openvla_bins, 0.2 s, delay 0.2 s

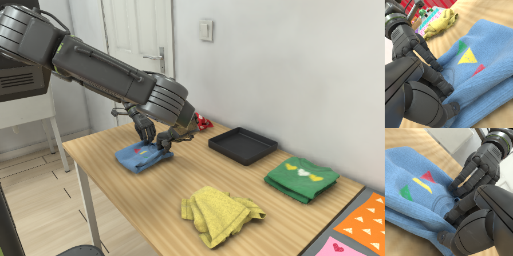R -111 92 1040, -13 82 56, -63 -50 59, 1, tips 13 35 102, 17 48 105, 3 48 105, -11 43 103, -23 45 92. L -193 57 1113, 14 95 26, -62 -12 78, 0, tips 13 -36 102, 17 -49 105, 3 -49 105, -11 -45 103, -23 -47 92. Base. Camera 1311, -1 -91 -42

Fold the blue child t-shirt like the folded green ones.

128 128 128 128 128 128 0 128 128 128 128 128 128 128 128 128 128 128 128 128 128 128 128 128 128 128 128 128 0 128 128 128 128 129 128 128 128 128 128 128 128 128 128 128 128 128 128
